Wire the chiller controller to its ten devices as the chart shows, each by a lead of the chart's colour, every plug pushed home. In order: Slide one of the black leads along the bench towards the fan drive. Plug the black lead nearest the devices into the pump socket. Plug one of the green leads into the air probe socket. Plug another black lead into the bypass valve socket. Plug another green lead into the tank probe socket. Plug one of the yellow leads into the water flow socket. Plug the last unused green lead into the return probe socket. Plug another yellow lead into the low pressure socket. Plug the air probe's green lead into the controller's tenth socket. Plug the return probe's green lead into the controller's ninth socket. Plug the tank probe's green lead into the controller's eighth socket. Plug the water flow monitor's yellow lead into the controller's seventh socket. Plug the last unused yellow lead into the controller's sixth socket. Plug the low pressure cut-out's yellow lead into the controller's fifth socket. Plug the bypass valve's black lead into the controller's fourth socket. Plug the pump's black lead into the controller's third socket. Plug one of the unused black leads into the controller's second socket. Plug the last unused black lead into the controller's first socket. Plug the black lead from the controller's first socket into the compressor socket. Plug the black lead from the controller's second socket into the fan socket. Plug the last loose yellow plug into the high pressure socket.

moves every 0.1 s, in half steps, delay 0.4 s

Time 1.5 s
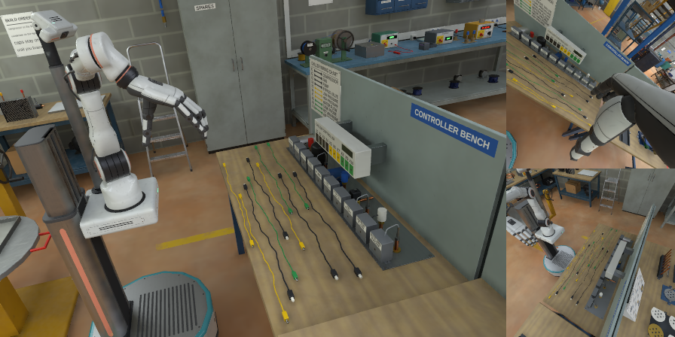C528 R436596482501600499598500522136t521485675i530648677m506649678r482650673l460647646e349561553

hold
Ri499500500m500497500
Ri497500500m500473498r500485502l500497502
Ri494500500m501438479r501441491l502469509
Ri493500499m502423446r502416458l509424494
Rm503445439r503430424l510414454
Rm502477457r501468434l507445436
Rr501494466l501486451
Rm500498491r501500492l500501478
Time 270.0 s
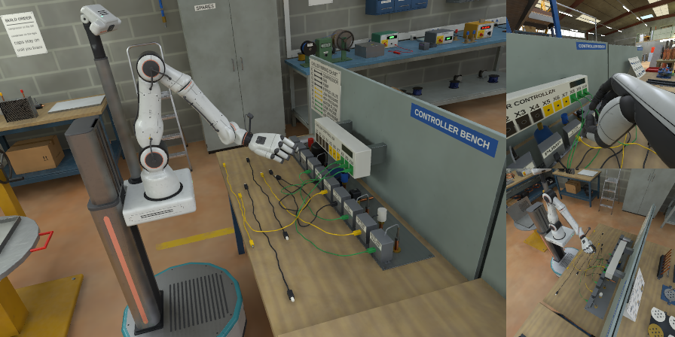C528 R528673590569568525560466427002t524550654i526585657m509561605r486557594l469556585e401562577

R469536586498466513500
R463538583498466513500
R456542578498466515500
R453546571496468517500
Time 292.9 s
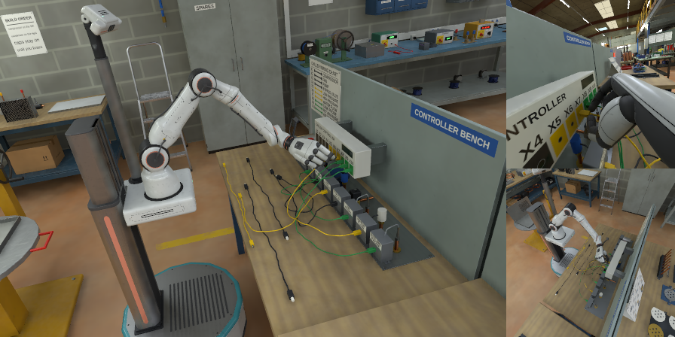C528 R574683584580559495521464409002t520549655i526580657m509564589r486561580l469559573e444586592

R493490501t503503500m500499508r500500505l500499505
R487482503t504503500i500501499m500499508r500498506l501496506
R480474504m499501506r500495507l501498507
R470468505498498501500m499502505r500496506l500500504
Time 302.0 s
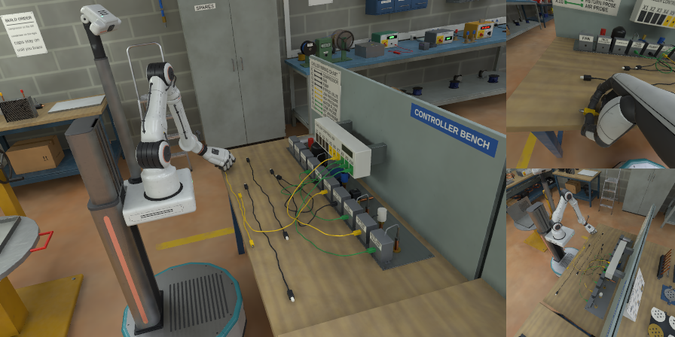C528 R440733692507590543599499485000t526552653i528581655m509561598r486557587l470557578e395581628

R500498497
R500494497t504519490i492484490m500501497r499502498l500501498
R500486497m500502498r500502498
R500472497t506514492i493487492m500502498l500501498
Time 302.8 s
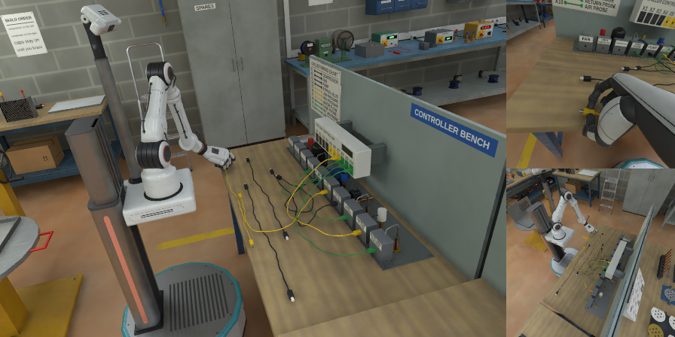C528 R440731691507590543599499485000t524552654i528581656m509563589r486560580l469559573e394579625

R522414470508508488500t502511495i501491496m500500501l500500501
R526406466508510488500t502514494i502489495
R529408464508510488500t502516492i502487493
R540414457508514488500t503517491i503485492
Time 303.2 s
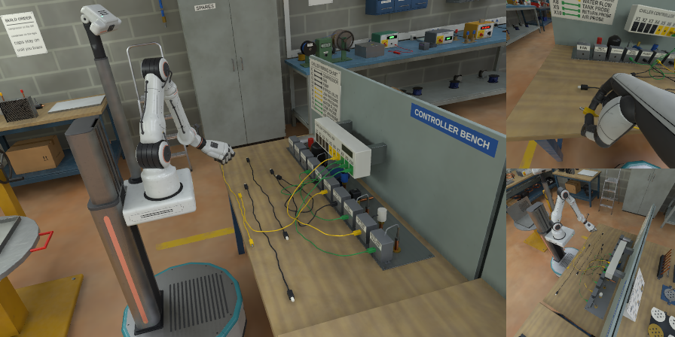C528 R442719689511589545599497483001t527551654i526581656m509564588r486561579l469560571e393571614

R550428448505518488500t503519490i503483491
R559444440501520489500
R567462434496524490500
R573476431495528491500
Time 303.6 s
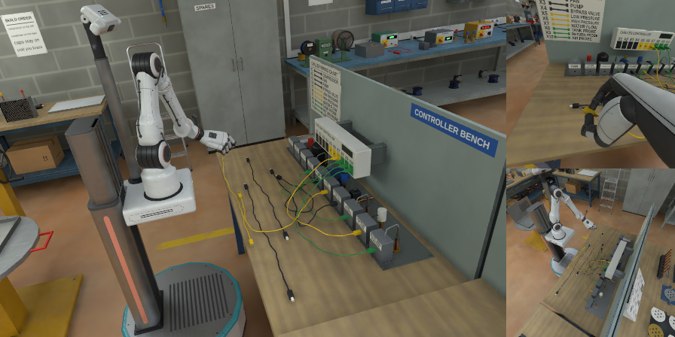C528 R449698682522584549596489476000t526551654i526581656m509564589r486561579l468560572e390564596

R574484430493528492500
R574488430492530494500
R576490429490530495500
R575490431490530495500
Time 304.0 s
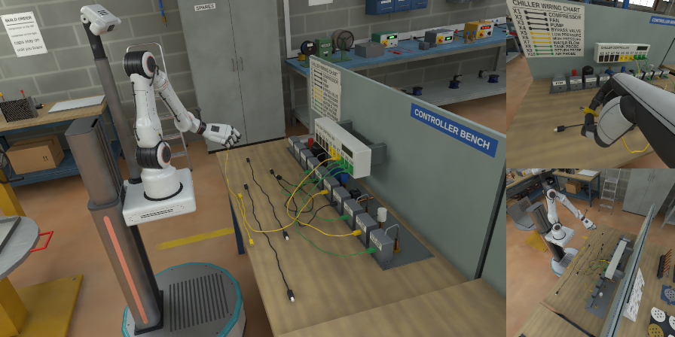C528 R463687668535582545591483461000t526551654i526581656m509564589r486561579l468560572e390562587

R576490429489532494500
R575490431490534495500
R575490431492532497500
R577490430490532498500
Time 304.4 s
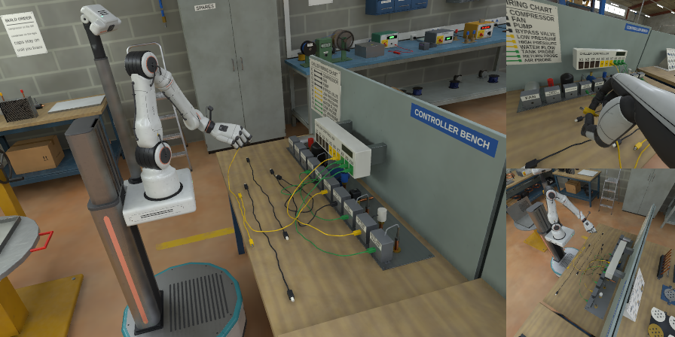C528 R479685652545583532580478445000t526551654i526581656m509564589r486561579l468560572e393562587

R577488430490532498500
R577490430492534497500
R577490430492534497500
R577490430493532498500
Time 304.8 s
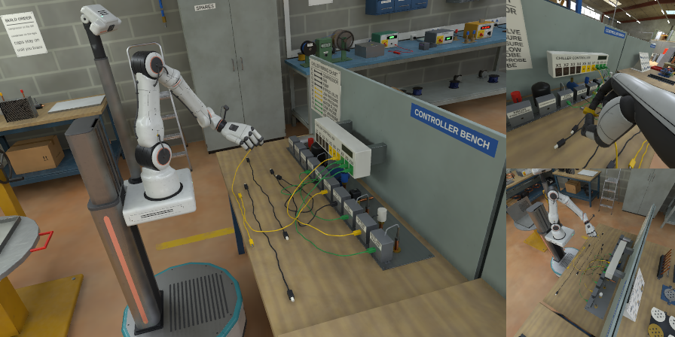C528 R496683637552584516566473430000t526551654i526581656m509564589r486561579l468560572e399563591

R579490429493532498500
R579490429495530497500
R580490430495530497500
R581494435496530498500
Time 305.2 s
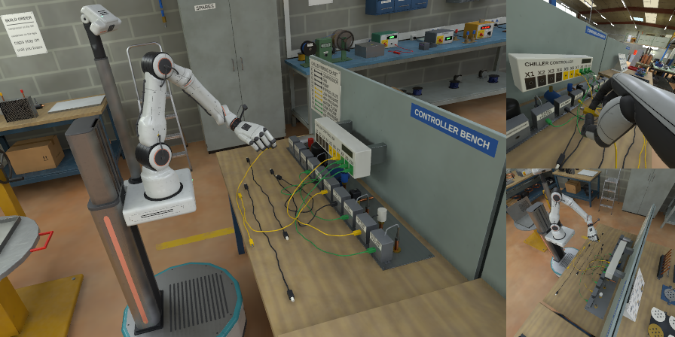C528 R513681621554584499547468418000t526551654i526581656m509564589r486561579l468560572e408567594

R583500440497528500500
R583508449499524498500
R581516456499522498500
R575520467497518497500
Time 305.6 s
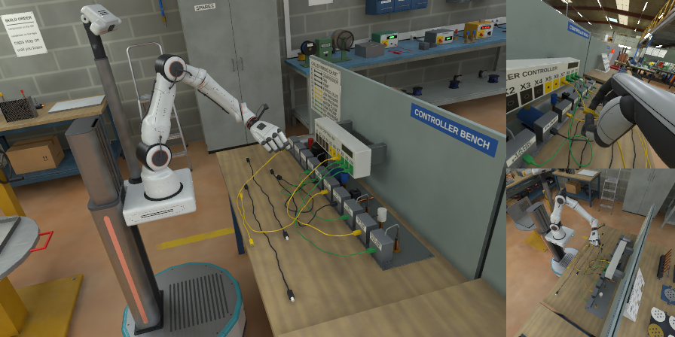C528 R530679605552584484528466410000t526551654i526581656m509564589r486561579l468560572e421572597

R568522475499516498500
R551518482500512497500
R532512488500506497500
R514506495
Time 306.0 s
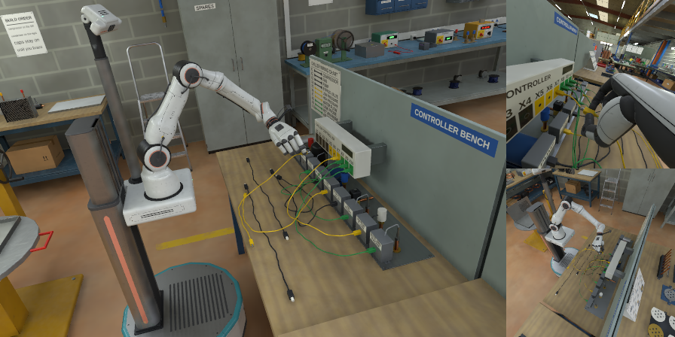C528 R547681594547584475512465407000t526551654i526581656m509564589r486561579l468560572e436582600

Ri503484492
Rt502515492i502488494m500500499l501500499
R499498498t502511495i502492497m500500498r499501499
Rt501509496i501494498m500500499
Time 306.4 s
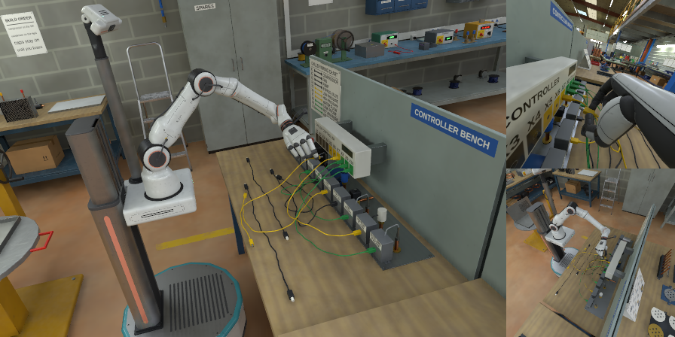C528 R557685590545584471505465406000t526551654i526581656m509564589r486561579l468560572e443589601

hold
R499498498m500500501l501500501
hold
R502498499
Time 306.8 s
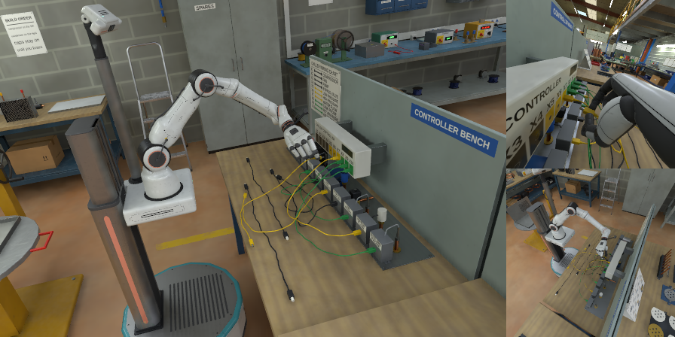C528 R557685590546584471505465407000t526551654i526581656m509564587r486561578l469560571e443589601

R504498499500498503500i501493497r500500501
R511496501498494507500
R521496506498490513500
R528496508498488515500
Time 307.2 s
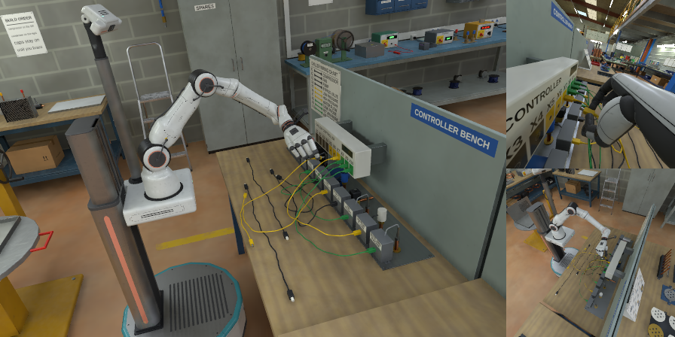C528 R558685591546584471505465407000t526551654i526581657m509564588r485562578l469560572e443589601

R529496506496488514500
R528496505497490508500t502511495i501492496m500500501
R527496506498494504500t502513493i502489494
R522496504500496503500t503515492i503488493
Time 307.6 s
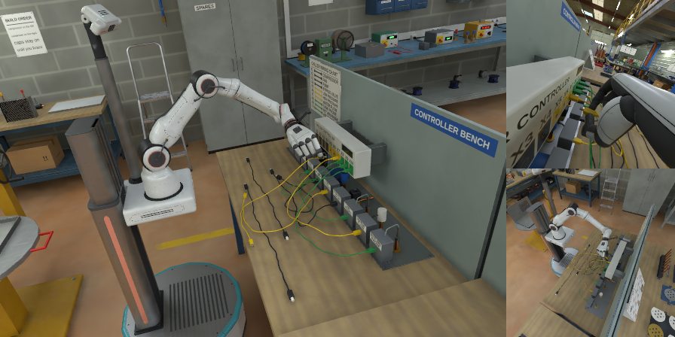C528 R561685592541587472513464408000t526551654i526581657m509564588r485561579l469560572e444590601

R517498504t502512494i501491496m500500499r500500499
R510498502t502509496i501494498
R506498500
R506498500
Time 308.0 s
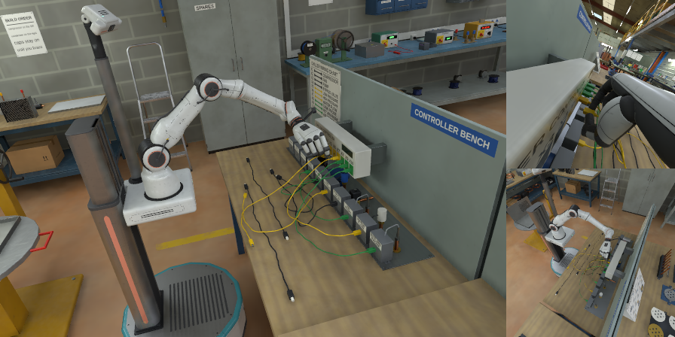C528 R568685593536589472521463409000t526551654i526581656m509564589r485561579l469560572e448594601

R506498500i501493497m500500501
R504496499502502499500t502509495
R506496500502504499500t503512494i502490495
R506498500500504500500t503514493i502488494
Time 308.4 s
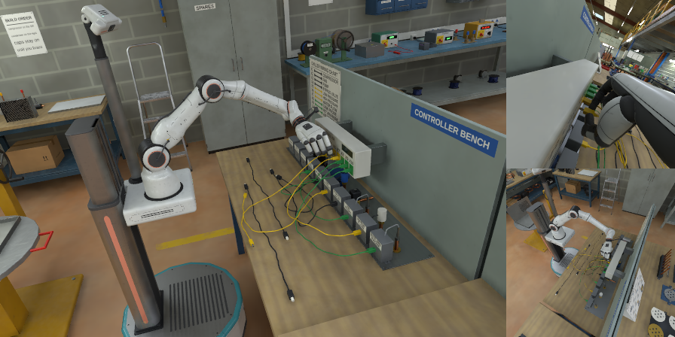C528 R570685594536589472521463409000t525551654i526581657m509564588r486561579l469560572e449596602

Rt504516492i503487493
Rt504517491i503485492
Rt504519490i503483491
hold
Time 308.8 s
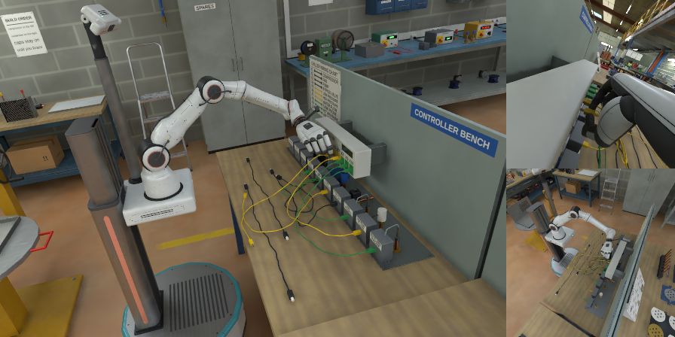C528 R570685594536589472519464409000t525551654i526581656m509564589r486561579l469560572e450597602

R502500499
R497500497
R492498497
R489498496500500500500
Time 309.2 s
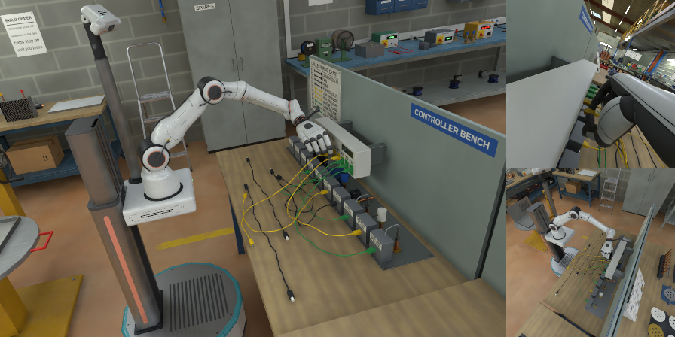C528 R570684594536589472519463409000t525552654i526581656m509564589r486561579l469560572e450597602

R488496495t503516492i503486493
Rt503512494i502490495m500500498r500501499l500500499
Rt502508496i501494497
Rm500500499
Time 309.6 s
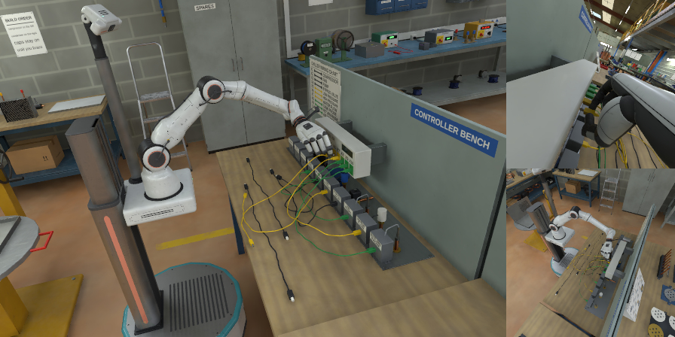C528 R569685594536589472519463409000t526552654i526581656m509564589r486561579l469560572e449596602

Rm500500501l501500500
hold
hold
R499498498500500497500
